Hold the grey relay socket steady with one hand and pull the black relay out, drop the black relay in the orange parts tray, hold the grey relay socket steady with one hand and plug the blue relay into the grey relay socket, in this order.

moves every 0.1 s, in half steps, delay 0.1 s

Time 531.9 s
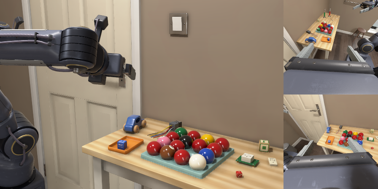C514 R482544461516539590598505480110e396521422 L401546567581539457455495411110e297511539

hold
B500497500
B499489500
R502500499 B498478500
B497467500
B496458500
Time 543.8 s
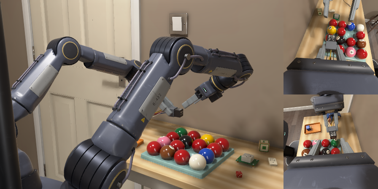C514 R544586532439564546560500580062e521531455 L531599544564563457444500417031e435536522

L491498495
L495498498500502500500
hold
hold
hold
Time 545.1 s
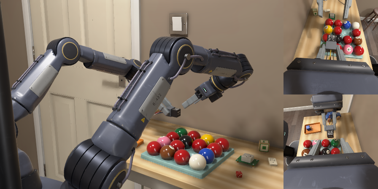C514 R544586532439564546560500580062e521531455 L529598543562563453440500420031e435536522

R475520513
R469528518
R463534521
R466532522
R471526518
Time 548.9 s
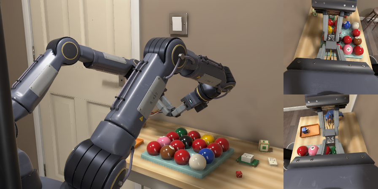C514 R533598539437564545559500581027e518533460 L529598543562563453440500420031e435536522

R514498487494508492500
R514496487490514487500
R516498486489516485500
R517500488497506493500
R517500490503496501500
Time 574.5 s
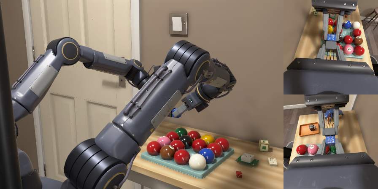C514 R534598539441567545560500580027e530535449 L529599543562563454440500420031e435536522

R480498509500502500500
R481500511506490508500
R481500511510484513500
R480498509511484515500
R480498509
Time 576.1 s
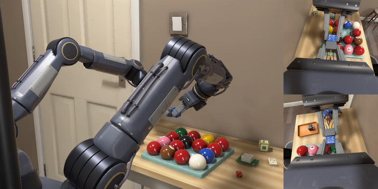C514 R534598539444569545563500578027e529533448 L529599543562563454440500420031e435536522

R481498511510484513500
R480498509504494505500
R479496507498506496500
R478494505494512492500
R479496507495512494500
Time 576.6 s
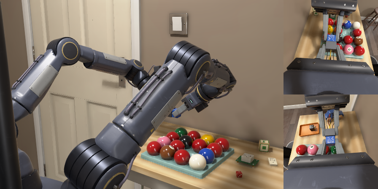C514 R534598540441567545561500580027e529533449 L529598543562563454440500420031e435536522

R480498509500502500500
R481500511506492508500
R481500511508486514500
R480498509508486514500
R479498507504494505500
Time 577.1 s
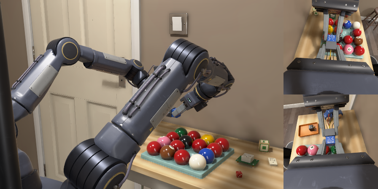C514 R534598540439566544559500581027e531536450 L529599543562564454441500419031e435536522

R479496507498504496500
R479496507495510494500
R479496507496508495500
R482498508502498504500
R481500511506490508500
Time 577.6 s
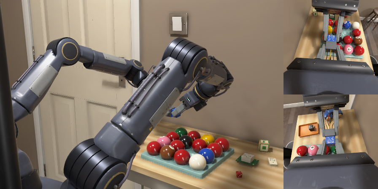C514 R533598540443569545562500578027e529534449 L529598543562562453440500420031e435537523

R479500512505494506500 L514498483
R476496511503502501500 L515496480
R474496510 L515494480496502495500
R474496512502498504500
R482498508502496504500 L509496487497500499500
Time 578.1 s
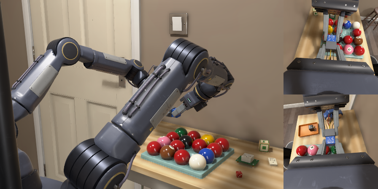C514 R533598540442568545561500579027e529534449 L529598543562563453440500420031e435537523

R489498500 L502496490
R496498495500498500500 L495496494499500498500
R501498493 L493498499500500500500
L492498501
R505500496
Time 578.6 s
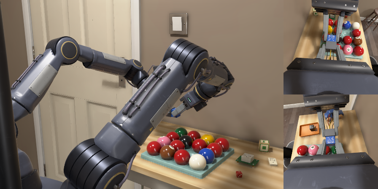C514 R533598539441567544560500580027e529534449 L529598543562563454441500419031e434536522

L493498503
hold
R505498496499500498533
R503498497 L495498502
R501498497
R499500498 L496498502
R496498502502500499500 L499498498
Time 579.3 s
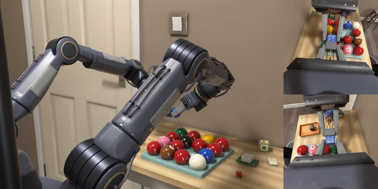C514 R533598539441568544560500580048e529534449 L528598543562563454440500420031e434536522

R497496499
R502490495 L499498498
R510480489 L499498498499500498500
R521468484
R531452475
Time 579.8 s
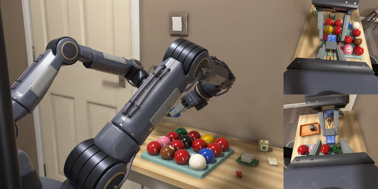C514 R535595538441567544560500580060e529533447 L529598543562563453440500420031e434536522

R537440470
R542430466 L503498501500496500500
R542428466 L509500505500490500500
R535436471 L517502508500480500500
R524454480 L523504512500472500500
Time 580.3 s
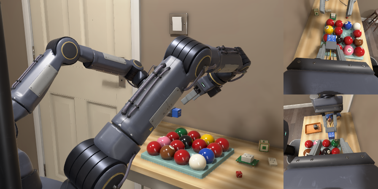C514 R544581531441568545560500580060e530532444 L530599543564563455443500418031e435536522

R513476490 L526504514502468499500
L528504518502464499500
R497498499 L525504522500464500500
L519504527500462500500
L509502531502462499500
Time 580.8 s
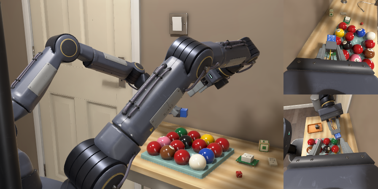C514 R548575528441567544560500580060e531532443 L538600548574563478472500404031e436533517

L505500535502462499500
L501498537499464498500
L498498540499462498500
L496498539500462500500
L495500537500462500500
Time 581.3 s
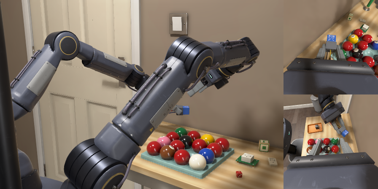C514 R548575529441567544560500580060e531532443 L539601557578562501502500400031e436530513

L490506531500462500500
L486510526502462499500
L479516521502462499500
L472522517500462500500
L469524514500462500500
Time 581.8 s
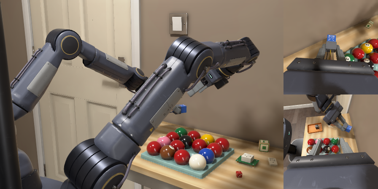C514 R548575529441567544560500580060e531532443 L537603565573562528536500407031e440528506

L471526513500462500500
L475530513500462500500
L482534515501466502500
L494540516503474501500
L504544518502480499500
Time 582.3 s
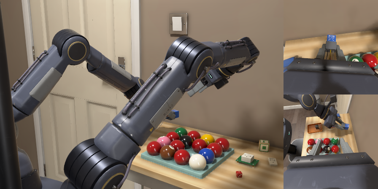C514 R548575528441567544560500580060e531532443 L531611569560563550564500423031e450530493

L510548522500486500500
L515544519500492500500
L516534517
L511524515
L507514510
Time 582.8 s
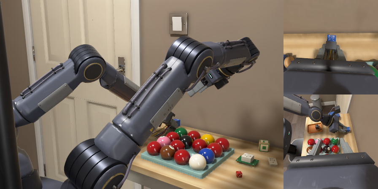C514 R548575529441567544560500580060e531532443 L534622574554563557572500431031e461542490

L502508505
hold
hold
R497498499
hold
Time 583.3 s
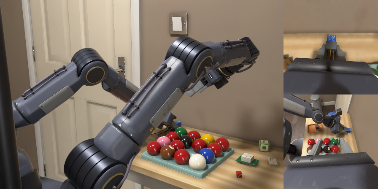C514 R548575528441567544560500580060e531532443 L535625575554563556572500431031e462544492

hold
hold
hold
R496498500
hold
hold
hold
L497498499
hold
hold
hold
L497498499
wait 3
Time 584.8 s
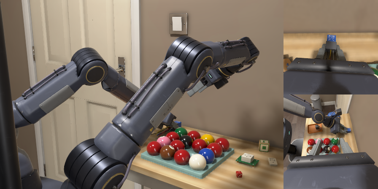C514 R548575528441567544560500580060e530532443 L535625575554563556572500431031e462544492

hold
L498498501500500500527
hold
hold
hold
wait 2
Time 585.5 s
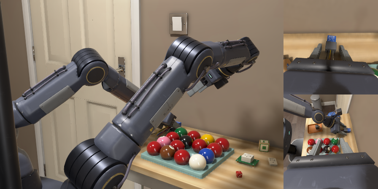C514 R548575528441567544560500580060e530532443 L535625575554563556572500431058e462544491

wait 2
L497496497
L495494498
L490484492
L481472482
L472456471
L462444464
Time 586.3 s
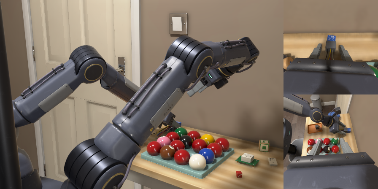C514 R548575528441567544560500580060e530532443 L533622573554563556572500431058e460541490

L458434460
L456430456
L460438461
L472456473
L483476486
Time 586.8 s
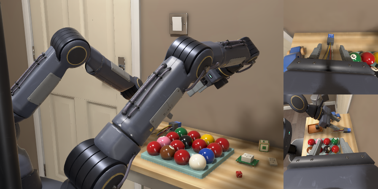C514 R548575528441567544560500580060e531532443 L524606563554562556572500431058e450527478

hold
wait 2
L497498499
hold
L496498500
hold
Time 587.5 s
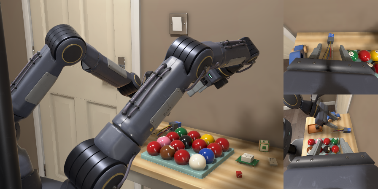C514 R548575528441567544560500580060e531532443 L522603561554563556572500431058e449526475

hold
hold
hold
hold
hold
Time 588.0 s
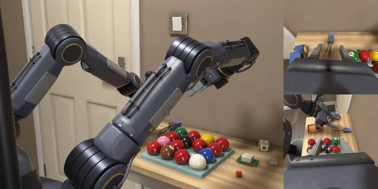C514 R548575528441567544560500580060e531532443 L522603561554563556572500431058e449526475

hold
hold
hold
hold
hold
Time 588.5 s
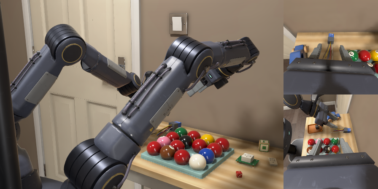C514 R548575528441567544560500580060e531532443 L522603561554563556572500431058e449526475

done
